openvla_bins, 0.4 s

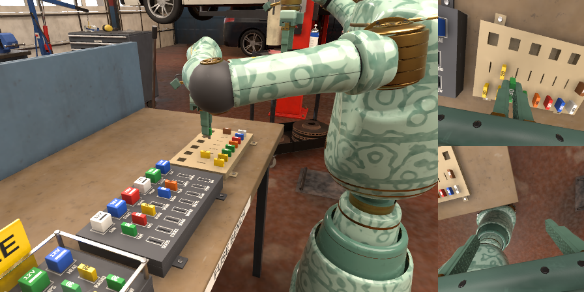R 240 -347 1015, 1 90 43, 36 -41 84, 110. L -36 -49 839, 1 90 43, 36 -41 84, 8. Base. Camera 427, -1 -90 -43

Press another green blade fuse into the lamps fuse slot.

128 128 128 128 128 128 255 102 157 65 128 128 128 0 128 128 128
